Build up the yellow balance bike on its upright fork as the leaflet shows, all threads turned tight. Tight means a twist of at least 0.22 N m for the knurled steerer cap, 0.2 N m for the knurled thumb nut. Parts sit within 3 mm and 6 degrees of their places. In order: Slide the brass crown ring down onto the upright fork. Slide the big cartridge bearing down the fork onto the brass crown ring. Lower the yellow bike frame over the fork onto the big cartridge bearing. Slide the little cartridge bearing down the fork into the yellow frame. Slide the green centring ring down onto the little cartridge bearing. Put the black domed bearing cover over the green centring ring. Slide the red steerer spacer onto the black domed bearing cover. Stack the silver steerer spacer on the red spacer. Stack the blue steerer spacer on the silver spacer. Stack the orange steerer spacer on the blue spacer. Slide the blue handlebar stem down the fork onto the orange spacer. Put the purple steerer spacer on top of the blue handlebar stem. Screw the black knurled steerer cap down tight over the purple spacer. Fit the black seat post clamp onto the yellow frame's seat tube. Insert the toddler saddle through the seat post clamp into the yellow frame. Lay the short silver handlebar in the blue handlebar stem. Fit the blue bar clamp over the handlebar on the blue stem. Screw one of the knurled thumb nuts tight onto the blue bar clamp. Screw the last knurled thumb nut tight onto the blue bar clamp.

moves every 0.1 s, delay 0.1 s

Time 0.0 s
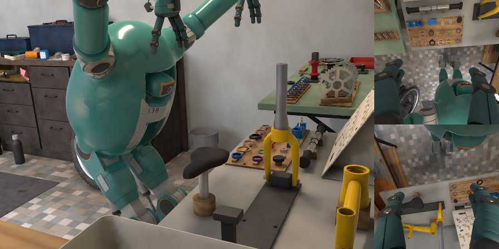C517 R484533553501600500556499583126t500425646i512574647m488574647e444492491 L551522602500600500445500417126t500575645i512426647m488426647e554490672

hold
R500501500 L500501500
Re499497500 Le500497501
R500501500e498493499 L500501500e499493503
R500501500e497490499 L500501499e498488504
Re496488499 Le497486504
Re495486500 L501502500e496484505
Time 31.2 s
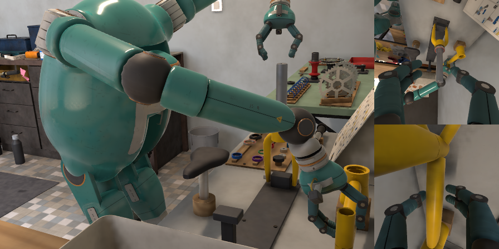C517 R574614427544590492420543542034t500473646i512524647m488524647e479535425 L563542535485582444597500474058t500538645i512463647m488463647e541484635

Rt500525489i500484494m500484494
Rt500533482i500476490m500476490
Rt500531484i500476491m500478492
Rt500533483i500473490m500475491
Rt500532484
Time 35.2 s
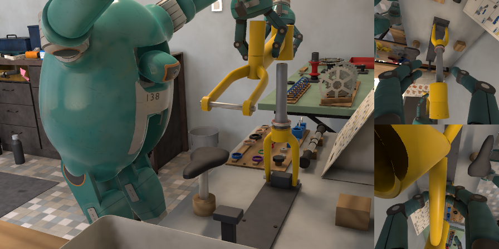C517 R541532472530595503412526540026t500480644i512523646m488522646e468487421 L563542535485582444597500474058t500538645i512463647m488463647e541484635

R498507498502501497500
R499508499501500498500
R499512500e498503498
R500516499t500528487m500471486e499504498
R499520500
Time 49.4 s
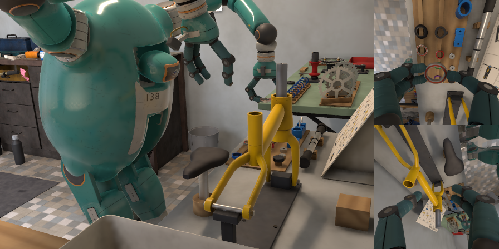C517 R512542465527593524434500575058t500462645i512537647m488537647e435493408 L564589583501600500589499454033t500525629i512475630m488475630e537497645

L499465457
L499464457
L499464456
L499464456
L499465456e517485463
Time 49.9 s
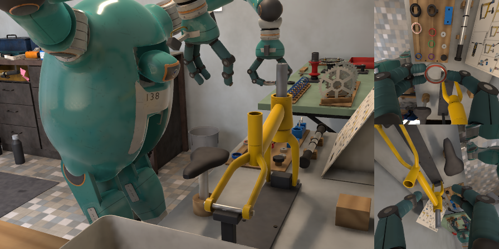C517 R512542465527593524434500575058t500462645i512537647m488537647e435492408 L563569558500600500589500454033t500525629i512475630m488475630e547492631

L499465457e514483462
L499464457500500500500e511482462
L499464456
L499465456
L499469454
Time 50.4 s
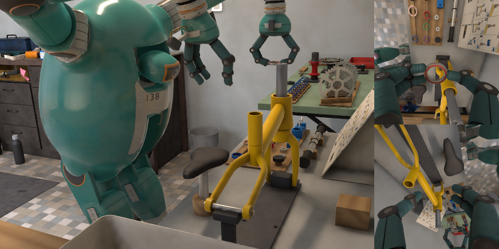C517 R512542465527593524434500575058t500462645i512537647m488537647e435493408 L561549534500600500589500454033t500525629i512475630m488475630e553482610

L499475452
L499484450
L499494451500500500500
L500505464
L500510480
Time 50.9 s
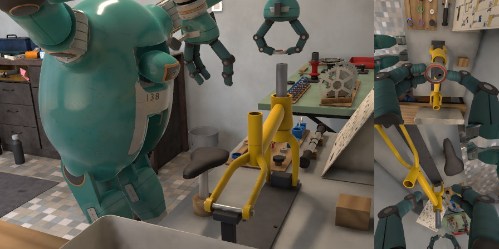C517 R512542465527593524434500575058t500462645i512537647m488537647e435493408 L559540508500600500589500454033t500525629i512475630m488475630e555478584

L500508492
hold
hold
hold
L501504499501500501500
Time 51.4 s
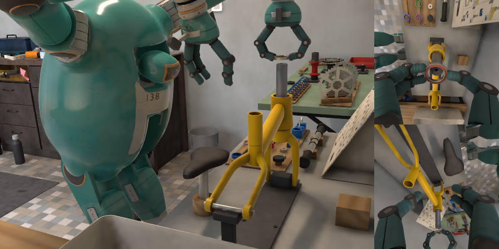C517 R512542465527593524434500575058t500462645i512537647m488537647e435493408 L559543505500600500589500455033t500525629i512475630m488475630e555480579

L501508498502500502500
L501509498
L500507500
L500504501
hold
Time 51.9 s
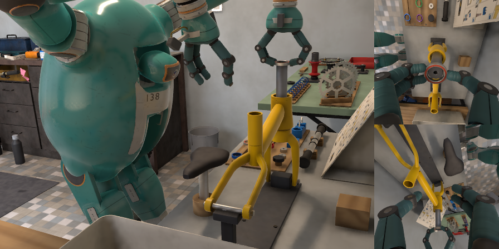C517 R512542465527593524434500575058t500462645i512537647m488537647e435493408 L559547504499600502589502454033t500525629i512475630m488475630e556482577

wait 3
L500501500t500493498i500507498m500507498
Lt500497499i500503499m500503499
Lt500501500i500499500m500499500
Lt500502500i500498500m500498500
Lt500503500i500497500m500497500
Lt500504500i500496500m500496500
hold
hold
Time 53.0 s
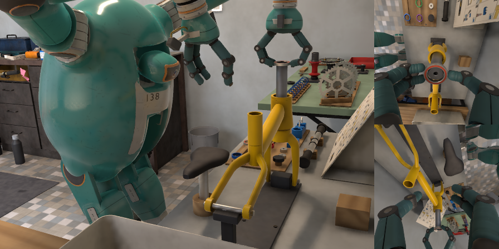C517 R512542465527593524434500575058t500462645i512537647m488537647e435493408 L559547504499600502589502455040t500529629i512472630m488472630e556482577

Lt500502500
hold
L500498500t500501501
L500493500499500499500m500499501e497493502
L500488500498500499500
L500491500499500499500
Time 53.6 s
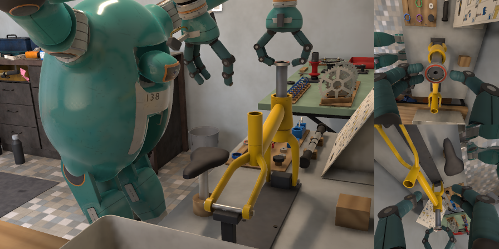C517 R512542465527593524434500575058t500462645i512537647m488537647e435493408 L559546504499600501589501455045t500532629i512469630m488470630e555481578

hold
L500500500
Lt500494500i500504501m500504500
Li500510501m500505500
Lt500494500i500505501m500505500
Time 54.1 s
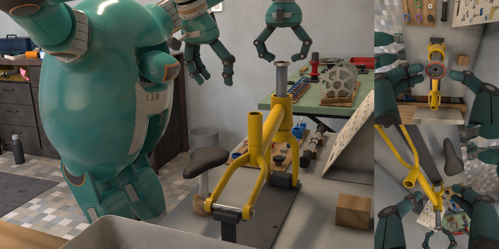C517 R512542465527593524434500575058t500462645i512537647m488537647e435493408 L559543504500600500589500455044t500531630i512470630m488469631e555479578

Li500505500m500505500
Lt500498500i500503500m500505500
Lt500498500m500505500
Lt500498500
Lt500501499i500502499m500501499
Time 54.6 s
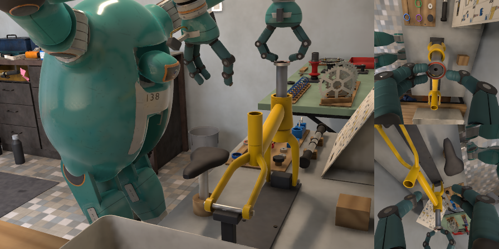C517 R512542465527593524434500575058t500462645i512537647m488537647e435493408 L559543504500600500589500455029t500524630i512478631m488478631e555479578

Lt500498499i500503499m500502499
Lt500500499i500501499
L500501500t500497499i500502499m500503499
L500505500t500499500i500499500m500500501
L500509500t500499501m500499501
L500511500
L500514500i500498501
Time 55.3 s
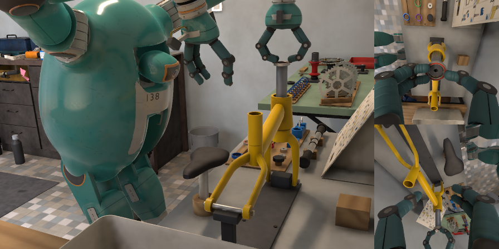C517 R512542465527593524434500575058t500462645i512537647m488537647e435493408 L559545504500600500589500455025t500522628i512480630m488480630e555480578

L500519501i500498502
L500524501m500498502
L500528501t500501503
L500530501i500498503
L500531501m500497503
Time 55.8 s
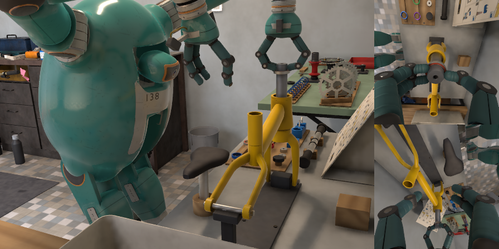C517 R512542465527593524434500575058t500462645i512537647m488537647e435493408 L559551504500600500589500455024t500521628i512480629m488480629e556483578

L500531501i500497503
L500531501t500502503i500497503
L500531501t500502504i500497504
L500530501t500503504m500497503
L499528501m500497504
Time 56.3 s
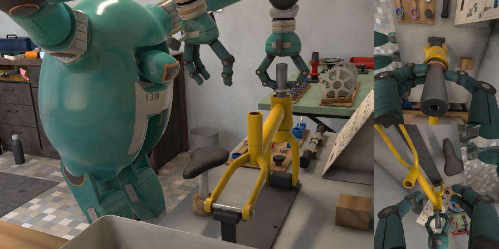C517 R512542465527593524434500575058t500462645i512537647m488537647e435493408 L559563504500600500589500455024t500521628i512479630m488479630e558488577

L499521501t500504504
Li500497504
Lt500504504
Lm500496504
R501500499 L500513501t500509504i500491504m500491504
L500505502t500514505i500487504m500487504
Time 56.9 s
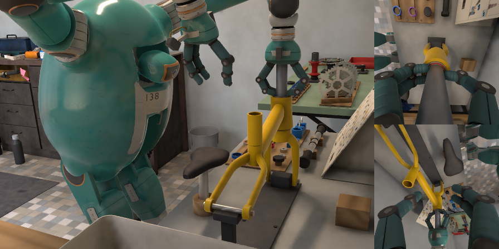C517 R512542465527593524434500575058t500462645i512537647m488537647e435493408 L559566504500600499589499454024t500521629i512480630m488480630e559490577

L502495505t500516505i500485504m500485504
L507489515t500514504i500487503m500486503e497489515
L511485524i500496500m500495500e497489524
L511486525t500497497i500504498m500503498
L509493521t500493496i500506497m500506497
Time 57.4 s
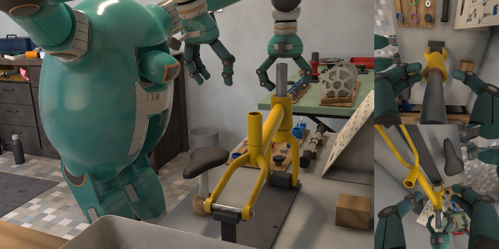C517 R512542465527593524434501575058t500462645i512537647m488537647e435493408 L562562510500600500589500454054t500537633i512466633m488465634e558487582

L505497511m500506498
L502500503t500496498
hold
hold
hold
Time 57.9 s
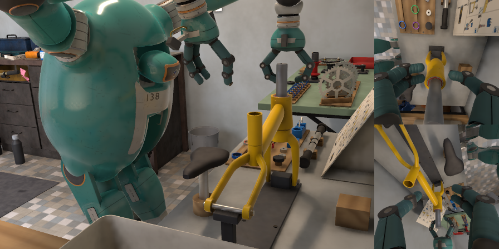C517 R512542465527593524434500575058t500462645i512537647m488537647e435493408 L565560515500600500589500454041t500530629i512471631m488472631e558486588

hold
hold
L500502500
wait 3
Lt500501502i500499502m500498501
Lt500510510i500489510m500489510
Lt500525516i500472516m500472516
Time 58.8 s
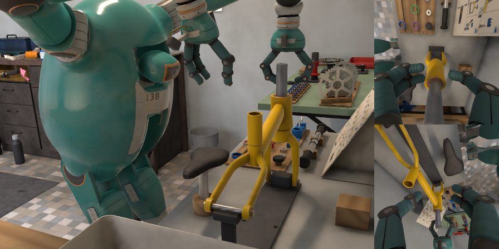C517 R512542465527593524434500575058t500462645i512537647m488537647e435493408 L565560515500600500589500454042t500530630i512471632m488471632e558487588

Lt500539514i500466514m500465514
Li500470507m500470507
Lt500521500
Lt500510499i500489499m500490499
Lt500505499
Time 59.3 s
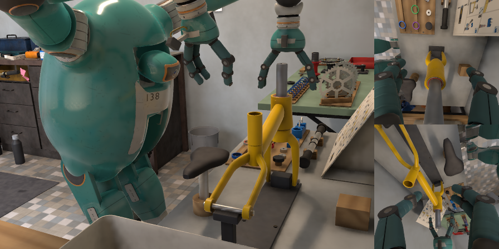C517 R512542465527593524434500575058t500462645i512537647m488537647e435493408 L565560515500600500589500454124t500572646i512430647m488430648e558487588

hold
hold
L499508508t500491500i500509500m500508500
L497518518t500488500i500512500m500511500
L496528528t500489500i500511500m500511500
L495534534t500492499i500511499m500510499
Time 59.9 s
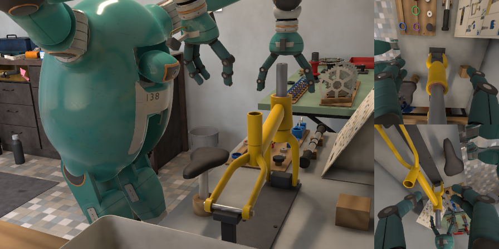C517 R512542465527593524434500575058t500462645i512537647m488537647e435493408 L565564519500600500589500454117t500568646i512434647m488434647e559488591

L494538538500500501500t500493500i500511500m500510500
L494538539t500494500i500511500m500511500
L494539540t500494500i500512500m500511500e496512529
L494539539t500493500i500512500m500511500
L494539538t500493500i500512500m500511500
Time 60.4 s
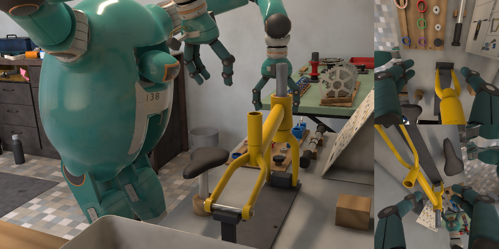C517 R512542465527593524434500575058t500462645i512537647m488537647e435493408 L562584540499600500589501454090t500556646i512450647m488450647e559495608

L494539539500500501500t500492500i500512500m500512500
L494540540t500492500i500512500m500512500
L494540539t500491500i500511500m500512500
L495540533t500491500i500505500m500505500e495514514
L496538527t500491500i500504500m500505500e498514507
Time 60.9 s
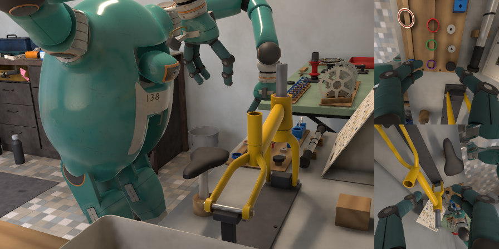C517 R512542465527593524434500575058t500462645i512537647m488537647e435493408 L560606561498600500589502454061t500545646i512467647m488466647e556504622

L497531516t500488500
L498525507t500499499i500503499m500504499
L500513501t500495499i500506499m500506499
Lt500499500i500501500m500501500
Lt500493500i500502500m500503500
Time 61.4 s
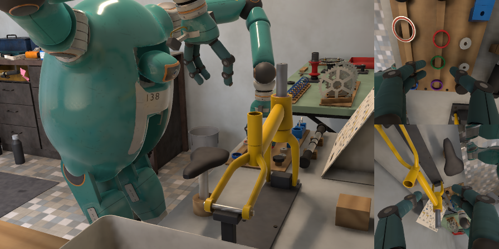C517 R512542465527593524434500575058t500462645i512537647m488537647e435493408 L559621569498600501589502454046t500535645i512472646m488472646e556511623

Lt500498500i500498500m500497500
Lt500498500i500498500m500498500
hold
Lt500499500
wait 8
L500499500
hold
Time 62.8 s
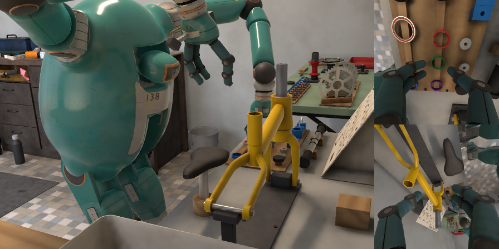C517 R512542465527593524434500575058t500462645i512537647m488537647e435493408 L559621569498600501589502454041t500530645i512472646m488472646e556511623

hold
hold
L501507499
L503514498
L502515499
L501514500
